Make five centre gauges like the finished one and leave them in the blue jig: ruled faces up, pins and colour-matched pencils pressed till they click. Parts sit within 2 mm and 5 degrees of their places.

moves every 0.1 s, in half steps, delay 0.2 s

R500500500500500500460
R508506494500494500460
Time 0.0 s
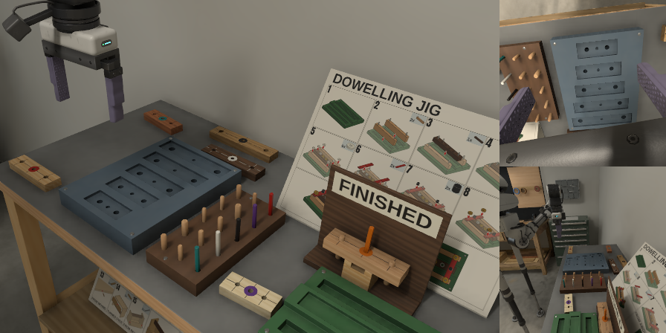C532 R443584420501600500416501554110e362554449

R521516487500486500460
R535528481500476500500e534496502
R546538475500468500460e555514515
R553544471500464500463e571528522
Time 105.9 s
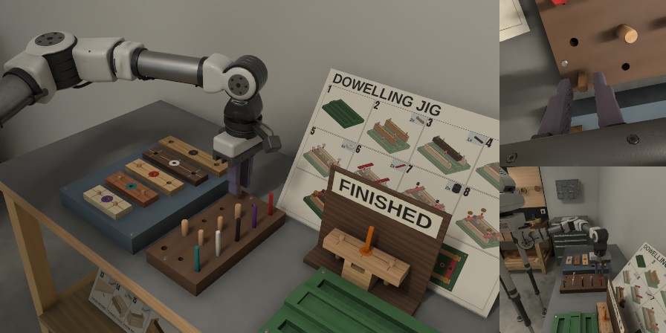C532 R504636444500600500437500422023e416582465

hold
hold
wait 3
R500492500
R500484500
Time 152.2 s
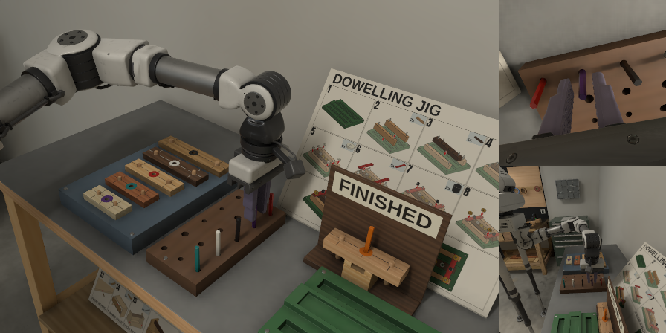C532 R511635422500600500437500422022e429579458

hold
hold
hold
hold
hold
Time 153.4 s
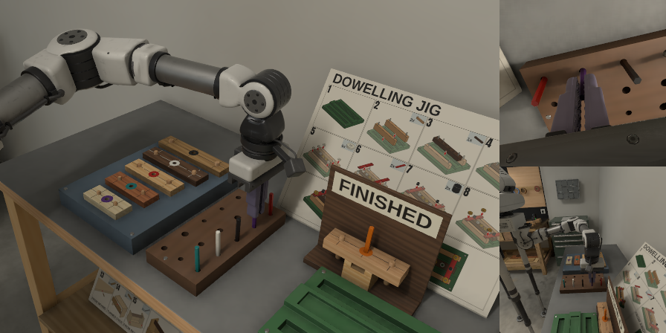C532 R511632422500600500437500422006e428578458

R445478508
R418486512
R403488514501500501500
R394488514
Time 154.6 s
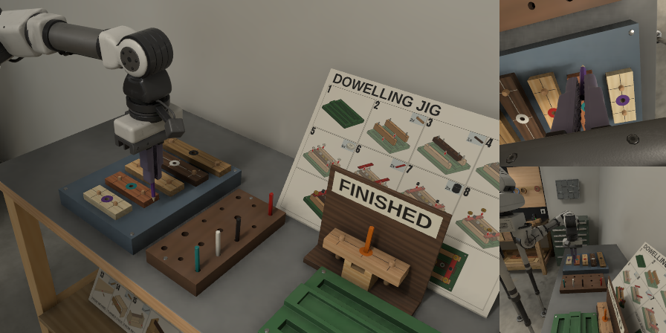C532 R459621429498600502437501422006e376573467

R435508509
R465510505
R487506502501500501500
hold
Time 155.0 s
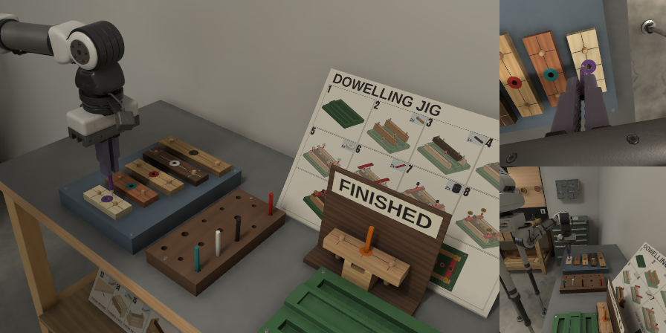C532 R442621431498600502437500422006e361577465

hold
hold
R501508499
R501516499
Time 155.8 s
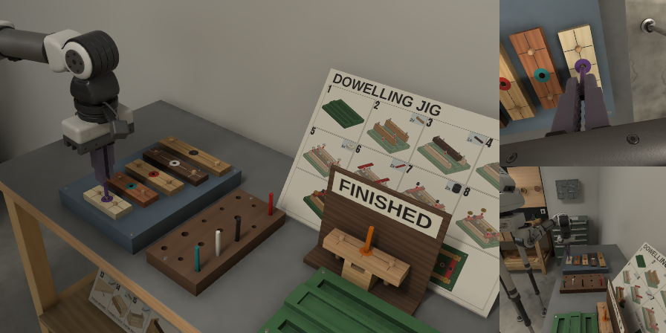C532 R442626431498600502437500422006e361579466

R500528500
R500528500
R500534500
R500538500499500501500
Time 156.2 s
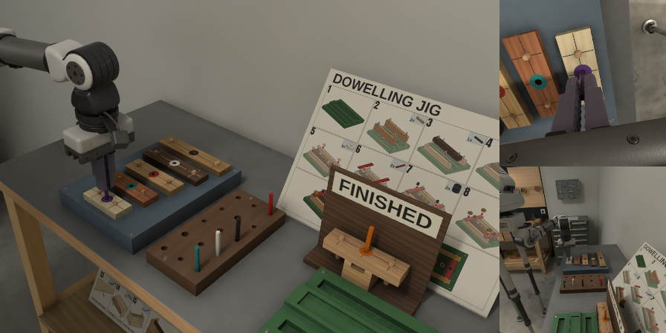C532 R442629431498600502437501422006e361580466

hold
hold
R500520500
R500504500499500501512
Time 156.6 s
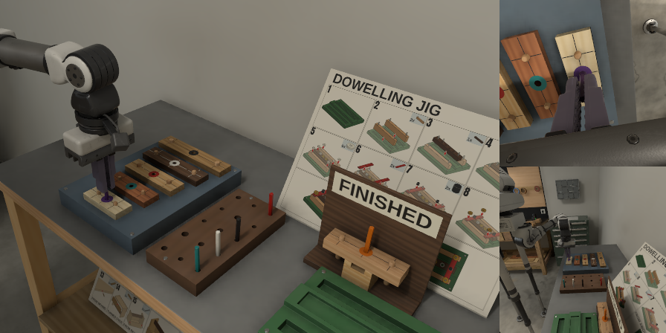C532 R442630431498600503437501422006e361580466

R500502500
hold
R500502500
hold
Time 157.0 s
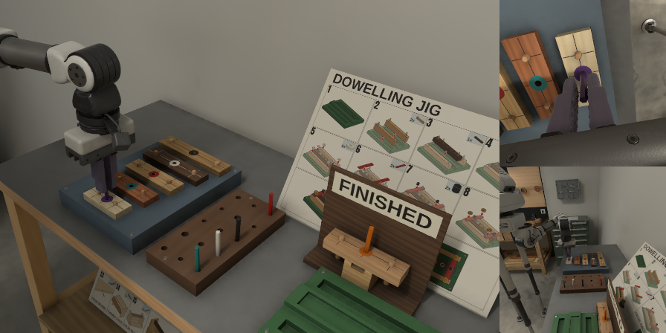C532 R442630431497600502437500422018e361580466

hold
hold
R499476501
R501454499500500500504
R521456481
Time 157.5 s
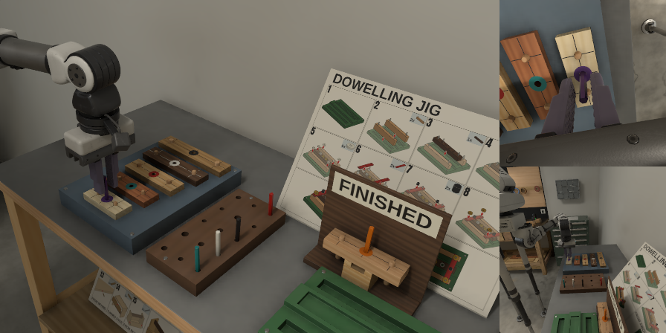C532 R442628431498600502437500422018e361579466

R543476464
R564494448499500499500
R576502437
R583506430
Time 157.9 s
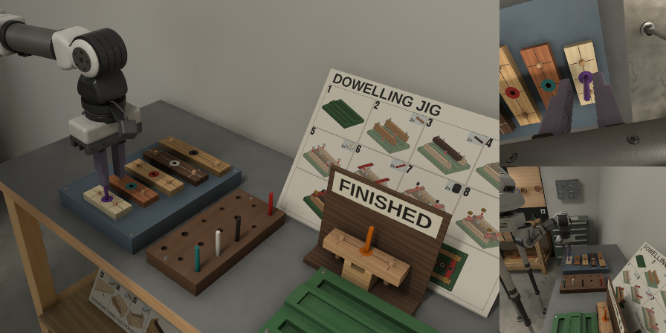C532 R450622424498600502437500422022e372573467

R587508428499500499500
R587508428
R585508427e620492477
R584508428497500497500
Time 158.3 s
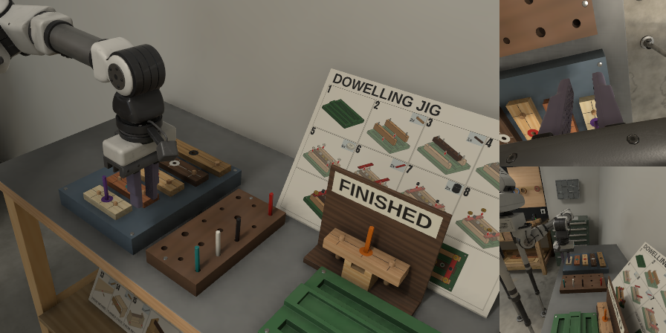C532 R468623409498600501438500422022e398568465

R580508433
R567508446
R552510458
R529508476
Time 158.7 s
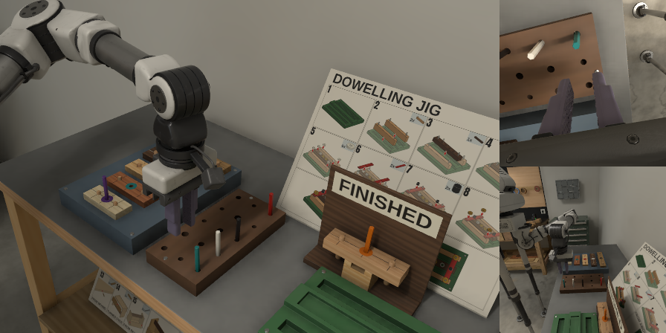C532 R484625396499600500437499422022e420567458

R513504490
R501502499
hold
hold
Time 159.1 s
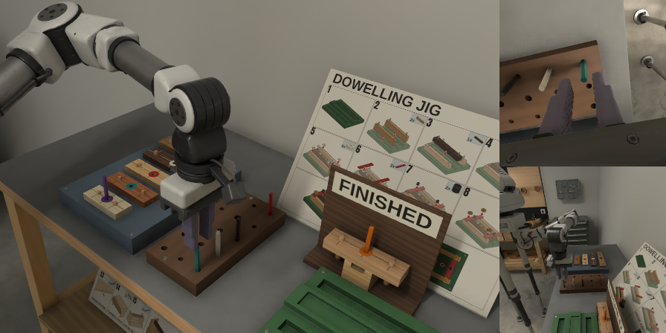C532 R488626392500600500438499422022e424567456

hold
R500520500
R497538500
R499544499
R499536499
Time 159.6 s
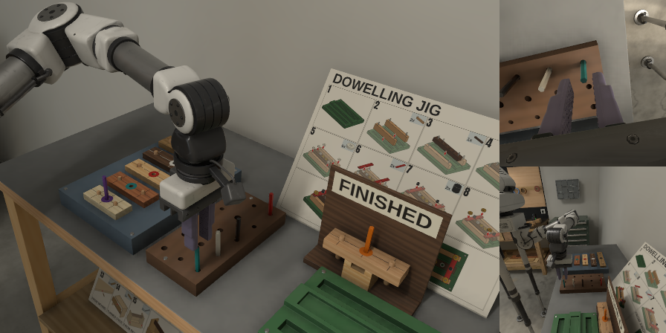C532 R488629392500600500438500422022e425569457

R500520500
hold
R500500500
R500500500501500499478
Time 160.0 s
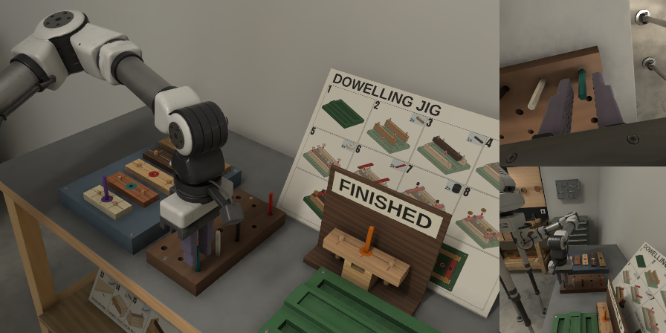C532 R488635392500600500438499422022e425571457

hold
hold
hold
hold
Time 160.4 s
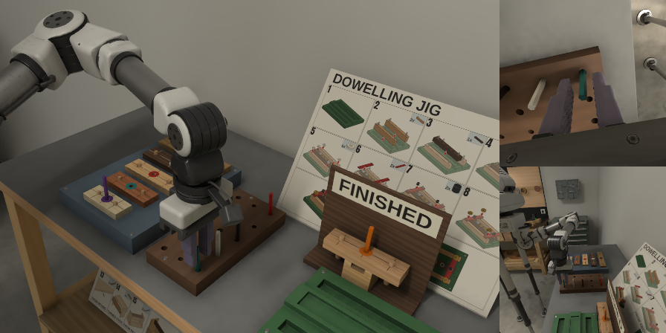C532 R488635392500600500438500422022e425570457

hold
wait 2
R500492500
R500482500
R500466500
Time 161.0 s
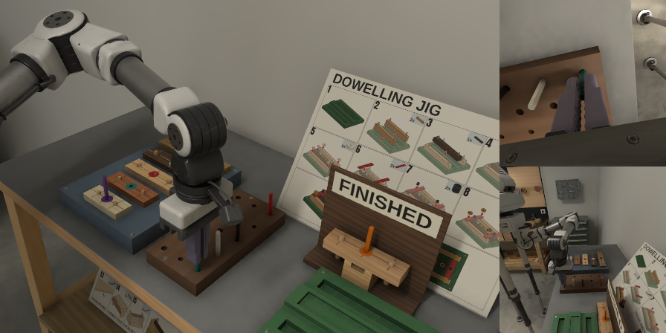C532 R488635392500600500437500422006e425570457

R497458503
R486464520
R472478540
R457486558
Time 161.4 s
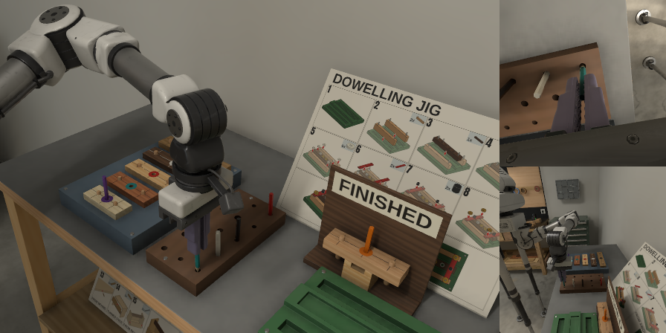C532 R487628393500600500437501422006e422567457

R447488571
R443488578500500503500
R441486580
R441486580503500503500
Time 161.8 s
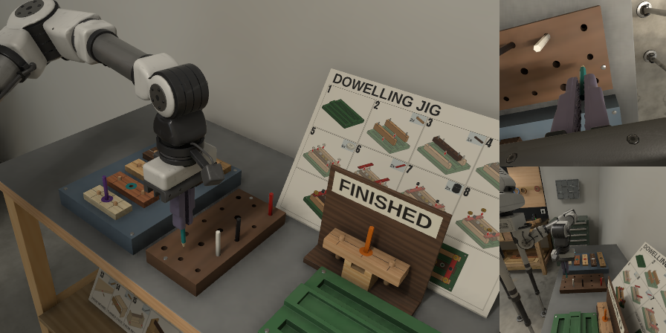C532 R478624406500600500437500422006e405568464

R441486580
R441486580
R441488580500500503500
R443490578
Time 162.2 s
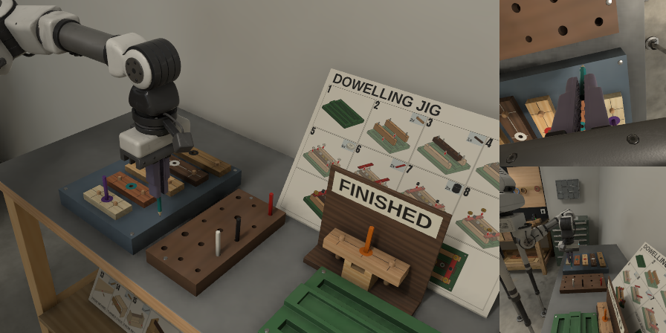C532 R466621422499600501437500422006e385570467

R447492571503500503500
R458502557
R468512541
R483514523
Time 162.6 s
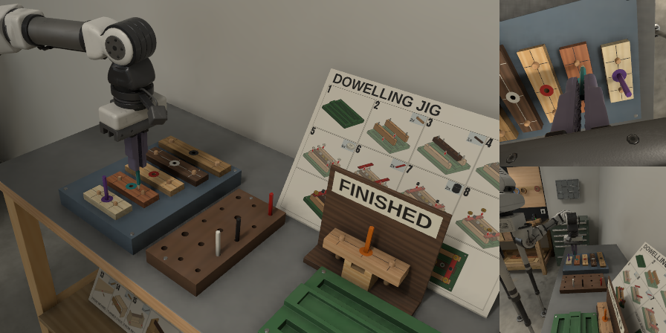C532 R454619438498600502437500422006e369574466

R494508509
hold
hold
hold
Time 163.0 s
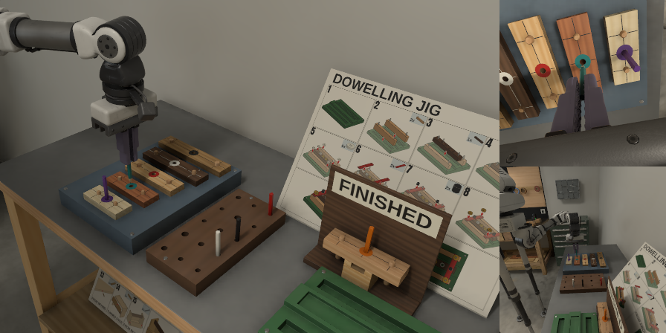C532 R451622442498600502437500422006e366575466

R501506499
R501514499
R501522499
R500526500
R500528500
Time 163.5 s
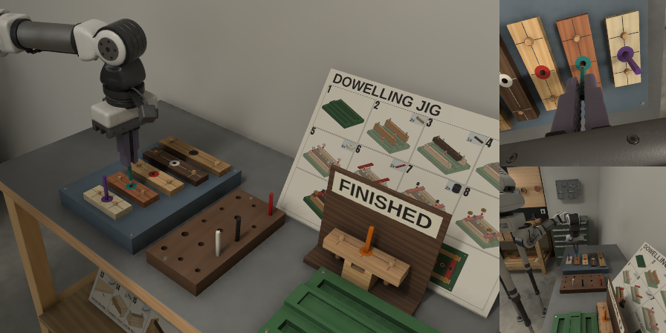C532 R451624442498600502437500422006e366576467

R500530500
R501530499
R500530500e500524506
R500536500e497526506
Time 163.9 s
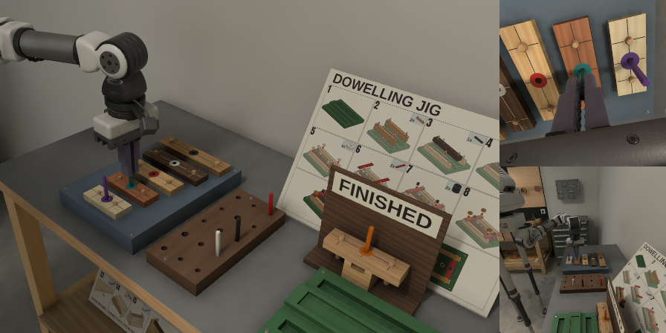C532 R451629442498600502437500422006e366578467

R500538500
hold
hold
R501520501496500501500
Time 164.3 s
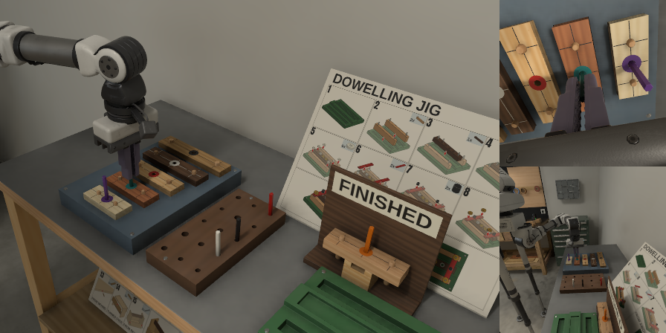C532 R451630442498600503437502422006e367580468

R500506503496500501512
R500502500
hold
hold
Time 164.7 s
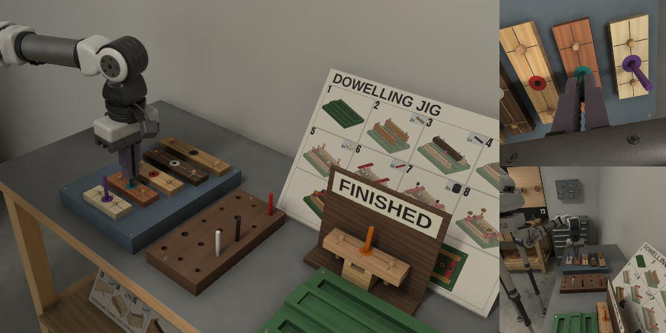C532 R451630442497600502437500422006e367580467

R500502500
hold
hold
hold
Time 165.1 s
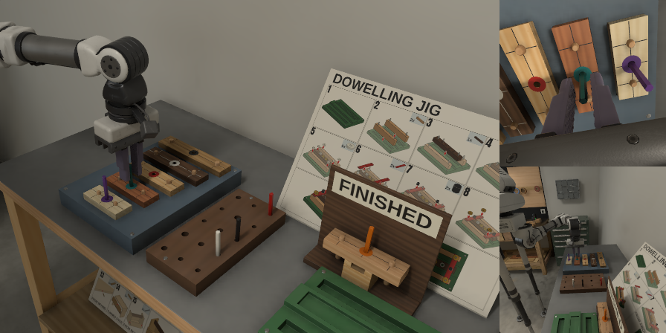C532 R451630442497600502437500422018e367580468

hold
R500476500
R504454501500500500504
R525456497500502500500
R551474491500504500500
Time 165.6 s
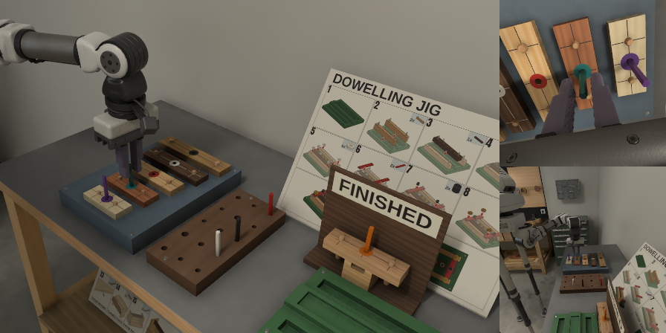C532 R451625442498600502437500422018e367578467

R578490486500508500500
R593500485499512499500
R603506483499514499500
R606510483499512499500
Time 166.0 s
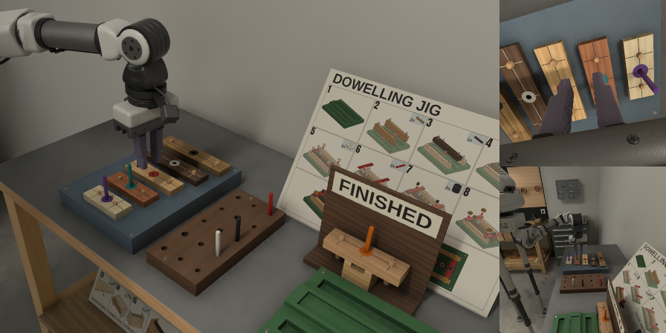C532 R466622440498600501433499426022e382575468

R609510483500512497500
R610508482500512497500
R610508482499512499500
R607508482499512499500
